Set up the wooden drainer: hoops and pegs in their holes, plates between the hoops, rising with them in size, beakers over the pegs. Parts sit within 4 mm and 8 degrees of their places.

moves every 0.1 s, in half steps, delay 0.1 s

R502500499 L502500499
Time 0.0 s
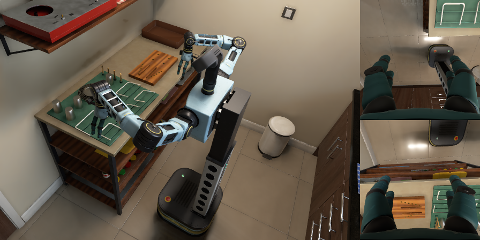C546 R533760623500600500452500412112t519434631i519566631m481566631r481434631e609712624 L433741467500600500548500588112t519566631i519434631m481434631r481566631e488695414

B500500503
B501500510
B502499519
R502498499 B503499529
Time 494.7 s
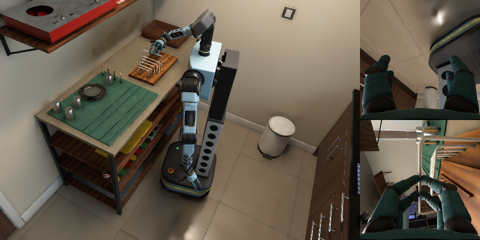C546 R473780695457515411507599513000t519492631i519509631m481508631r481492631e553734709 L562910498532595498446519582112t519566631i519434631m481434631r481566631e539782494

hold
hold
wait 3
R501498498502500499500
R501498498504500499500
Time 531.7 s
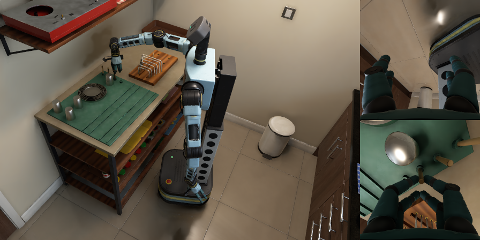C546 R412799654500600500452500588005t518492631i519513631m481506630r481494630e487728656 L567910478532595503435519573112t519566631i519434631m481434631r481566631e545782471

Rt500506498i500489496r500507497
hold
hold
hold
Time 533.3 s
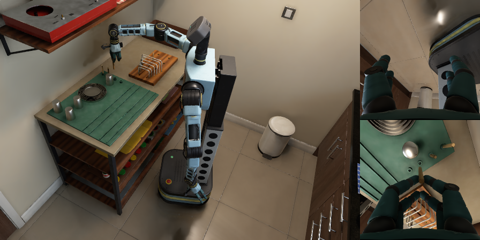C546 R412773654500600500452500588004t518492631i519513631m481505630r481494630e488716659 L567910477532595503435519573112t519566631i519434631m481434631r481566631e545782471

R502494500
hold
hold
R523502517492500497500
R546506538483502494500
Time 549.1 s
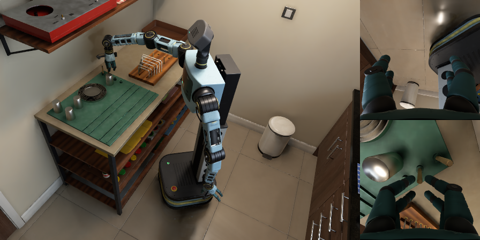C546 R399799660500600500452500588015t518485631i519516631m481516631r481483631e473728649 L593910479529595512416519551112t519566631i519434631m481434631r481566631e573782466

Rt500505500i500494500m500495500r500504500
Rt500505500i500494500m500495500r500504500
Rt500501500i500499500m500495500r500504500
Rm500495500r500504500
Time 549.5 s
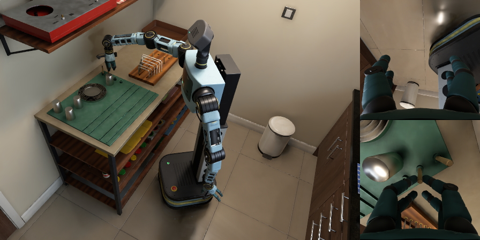C546 R399799660500600500452500588007t518489632i519512632m481510631r481488631e473728649 L593910479529595512416519551112t519566631i519434631m481434631r481566631e573782466

R502498498m500495500r500504500
Rm500496500r500504500
Rm500497500r500504500
Rr500504500
Rt500504499i500494498m500496498r500503499
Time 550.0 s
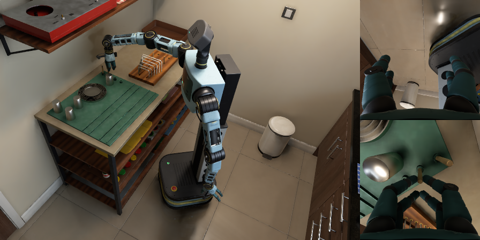C546 R399799660500600500452500588008t518488631i519512632m481506632r481492631e473728649 L593910479529595512416519551112t519566631i519434631m481434631r481566631e573782466

Rt500507497i500489495m500490495r500508496
hold
Ri500489496r500508496
Rt500506498
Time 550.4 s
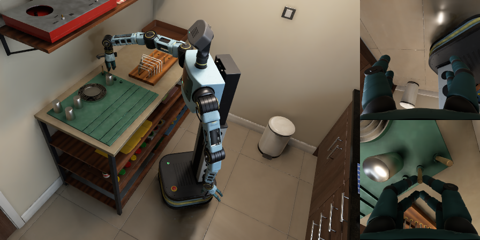C546 R399799660500600500452500588005t518490631i519511631m481505631r481493631e473728649 L593910479529595512416519551112t519566631i519434631m481434631r481566631e573782466

Rm500490496r500509496
Rt500507498
Rt500507497i500489495m500490495
R502496498i500488495m500489495r500510496
R502492498t500508497
R502484500r500511495
R502476500i500487494m500488494
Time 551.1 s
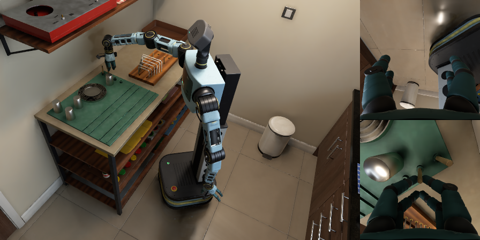C546 R399797660500600500452500588004t518490631i519510631m481504631r481493631e474727649 L593910479529595512416519551112t519566631i519434631m481434631r481566631e573782466

R502460500
R502444498t500508496i500486494r500512494
R502422498t500509496
R504402499m500487493
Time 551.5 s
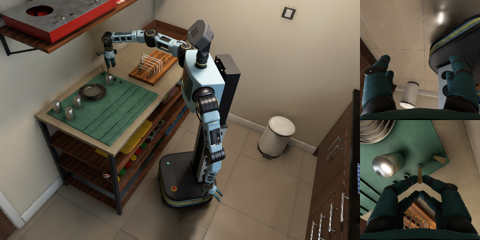C546 R399788660500600500452500588004t518490631i519510631m481504631r481493631e475724651 L593910479529595512416519551112t519566631i519434631m481434631r481566631e573782466

R504398499i500485493r500513493
R504406499t500510496i500483492m500485492r500515493
R502430498t500511495i500481491m500483491r500516492
R502458500t500512494i500480489m500482489r500518490
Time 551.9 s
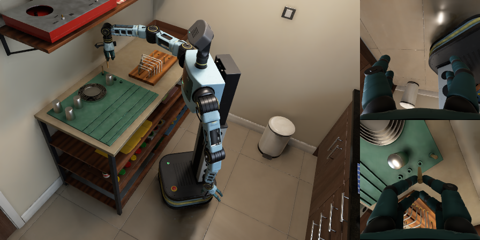C546 R399774660500600500452500588004t518490631i519510631m481504631r481493631e476718652 L593910479529595512416519551112t519566631i519434631m481434631r481566631e573782466

Ri500480490
hold
R502498498m500482490
hold
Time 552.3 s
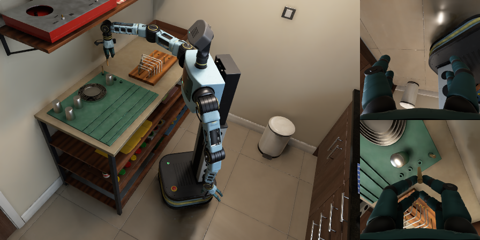C546 R399772660500600500452500588003t518490630i519510631m481504631r481493631e476718652 L593910479529595512416519551112t519566631i519434631m481434631r481566631e573782466

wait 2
R528502523500508500500
R555504548500514500500
R582506575500520500500
R597508588502524500500
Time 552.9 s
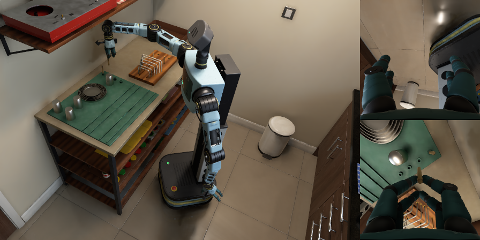C546 R406773666500600500458500591003t518490630i519510631m481504631r481493631e482718659 L593910479529595512416519551112t519566631i519434631m481434631r481566631e573782466

R603510595502526500500
R605510595500528500500
R607510596500528498500
R607510596500528498500
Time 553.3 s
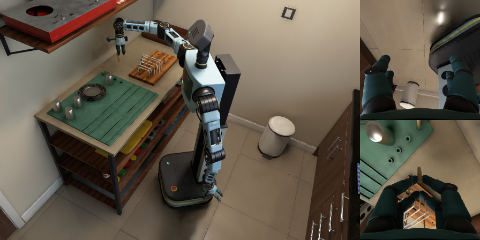C546 R423775682500600501472499596003t518490630i519510631m481504631r481493631e499720671 L593910479529595512416519551112t519566631i519434631m481434631r481566631e573782466

R607510598502528498500
R607510598502526500500
R607510598502526500500e584520520
R607510596500526498500e577522515
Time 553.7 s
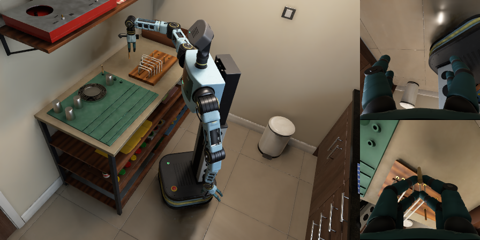C546 R439777696500600502486498599003t518490630i519510631m481504631r481493631e514723676 L593910479529595512416519551112t519566631i519434631m481434631r481566631e573782466

R605510595500528498500e569522510
R605510595502528498500e564516507
R605510597502528498500e556514504
R605510597502528498500
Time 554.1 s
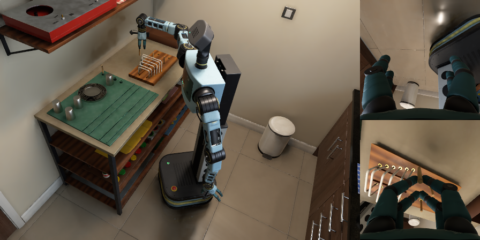C546 R458779714500600502503498600003t518490630i519510631m481504631r481493631e526726677 L593910479529595512416519550112t519566631i519434631m481434631r481566631e573782466

R605510597502528498500
R605512595502526498500
R603512595502526500500
R598514590502526500500e510504500
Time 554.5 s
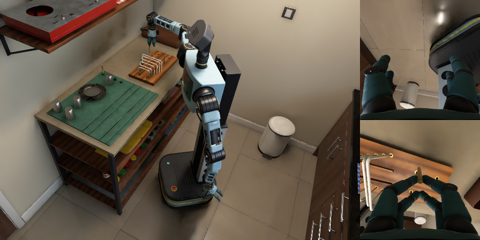C546 R474781729501600502517498599003t518490630i519510631m481504631r481493631e531727677 L593910479529595512416519551112t519566631i519434631m481434631r481566631e573782466

R577528570502520500500e502508498
R553542548502514498500e494512497
R527548523
R510542510
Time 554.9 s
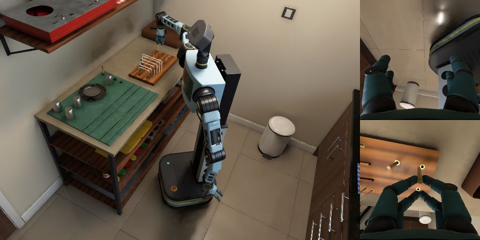C546 R486786740501600502528498596003t518490630i519510631m481504631r481493631e531728677 L593910479529595512416519550112t519566631i519434631m481434631r481566631e573782466

R502528502
R500512498502500500500
hold
hold
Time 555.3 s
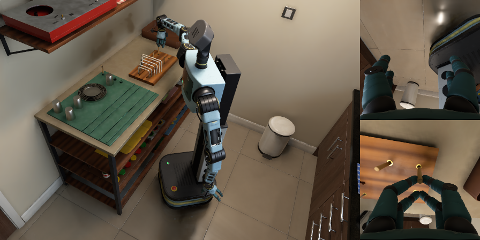C546 R487791741502600503529497596003t518490630i519510631m481504631r481493631e531729677 L593910479529595512416519551112t519566631i519434631m481434631r481566631e573782466

R500498498
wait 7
R498500498
hold
hold
R499498496
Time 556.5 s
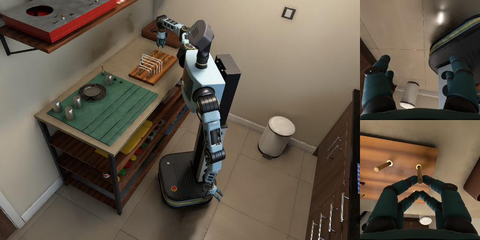C546 R487791741501600503529497596003t518490630i519510631m481504631r481493631e531729677 L593910479529595512416519551112t519566631i519434631m481434631r481566631e573782466

hold
hold
R500498498
R500500498
R500506498
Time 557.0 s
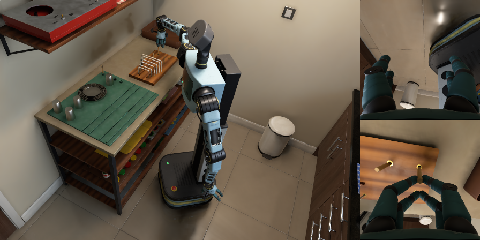C546 R487791740501600503529497596003t518490630i519510631m481504631r481493631e531729677 L593910479529595512416519551112t519566631i519434631m481434631r481566631e573782466

R500510498
R500512498
R500512498
R500510498
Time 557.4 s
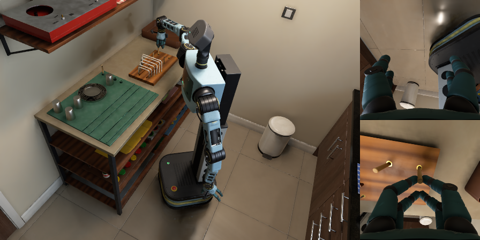C546 R487793740501600503529497596003t518490630i519510631m481504631r481493631e530729677 L593910479529595512416519551112t519566631i519434631m481434631r481566631e573782466

R502508498
R501506496
R501504496
R500504498
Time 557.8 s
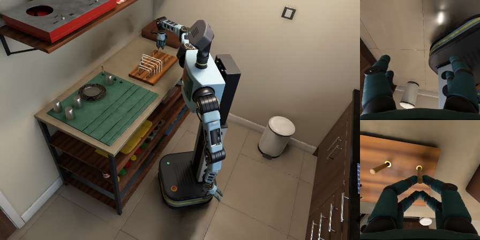C546 R487795740501600503529497596003t518490630i519510631m481504631r481493631e530730677 L593910479529595512416519551112t519566631i519434631m481434631r481566631e573782466

R500504498
R498506498
R498508500498500498500t500511495i500479489
R498510500
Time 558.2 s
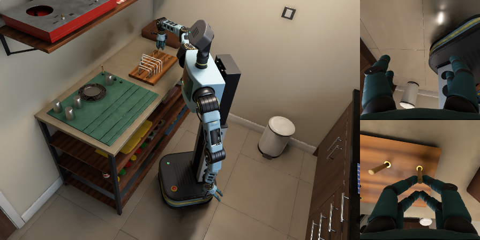C546 R487796740502600503529497596003t518490630i519510631m481504631r481493631e530730677 L593910479529595512416519551112t519566631i519434631m481434631r481566631e573782466

R500510500
R500512498
R500512498
R500510498
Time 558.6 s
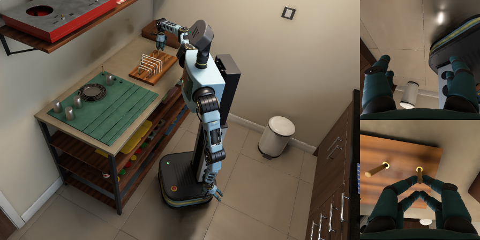C546 R487798741503600502529497596003t518490630i519510631m481504631r481493631e528730677 L593910479529595512416519551112t519566631i519434631m481434631r481566631e573782466

R500508498
R500506498
R500504498
hold
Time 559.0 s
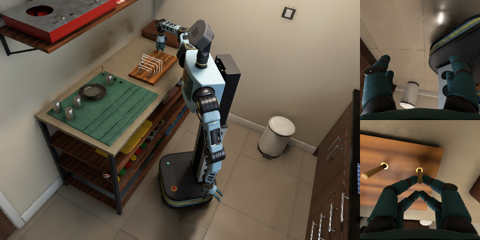C546 R487799741502600502529497596003t518490630i519510631m481504631r481493631e527730677 L593910479529595512416519551112t519566631i519434631m481434631r481566631e573782466

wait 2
R500500498t500508497i500486494m500488494r500512494
Rt500502500i500497499m500497499r500503499
Rt500498500i500502500m500502500r500498500
Rt500497500i500504500m500503500r500497500
Rt500493500i500506500m500508500r500492500
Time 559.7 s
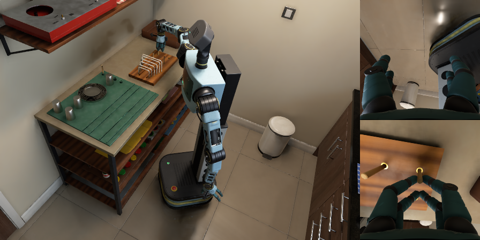C546 R487800741502600502529497596007t518488631i519512631m481506631r481491631e527730677 L593910479529595512416519551112t519566631i519434631m481434631r481566631e573782466

Rt500489500i500510500m500514500r500489500
Rt500493500i500508500m500513500r500490500
Ri500505500
hold
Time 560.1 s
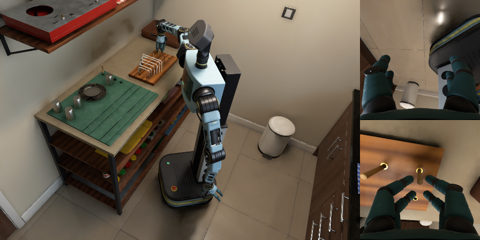C546 R487800741502600502529497596025t518479631i519520631m481518631r481481631e527730677 L593910479529595512416519551112t519566631i519434631m481434631r481566631e573782466

hold
hold
hold
R500494498
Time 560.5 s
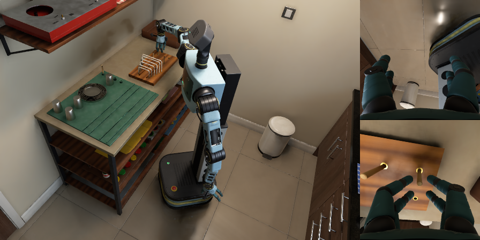C546 R487800741502600502529497596026t518479631i519521631m481521631r481479631e527730677 L593910479529595512416519551112t519566631i519434631m481434631r481566631e573782466

R500478498
R500458498
R501434496
R501416496e516486501
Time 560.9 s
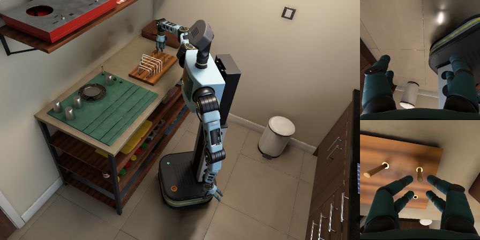C546 R487796741502600502529497596026t518479631i519521631m481521631r481479631e529729677 L593910479529595512416519551112t519566631i519434631m481434631r481566631e573782466

R501402496e510482504
R500400498e504482501
R500414498
R500436498
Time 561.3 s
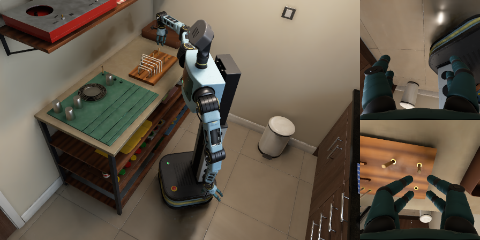C546 R487779740502600502529497596026t518479631i519521631m481521631r481479631e530726677 L593910479529595512416519551112t519566631i519434631m481434631r481566631e573782466

R500464498
hold
R500494498
hold
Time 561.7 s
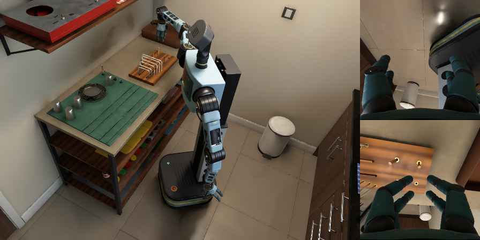C546 R487774740502600502529497596026t518479631i519521631m481521631r481479631e530725677 L593910479529595512416519551112t519566631i519434631m481434631r481566631e573782466

hold
B500500502
B500499511
B499498526
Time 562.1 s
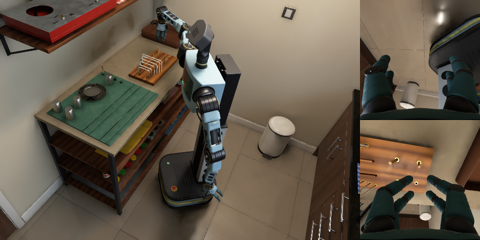C546 R485774740502600502528497596026t518479631i519521631m481521631r481479631e528725677 L594910480529595513415519549112t519566631i519434631m481434631r481566631e574782467

B498496542
B498495555
B499494564
B498494568
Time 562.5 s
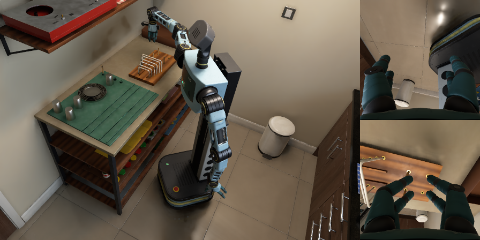C546 R461774730502600502515497599026t518479631i519521631m481521631r481479631e510725673 L604910487527595516410519538112t519566631i519434631m481434631r481566631e588782472

B498494568
B498495564
B499495557
B499496545
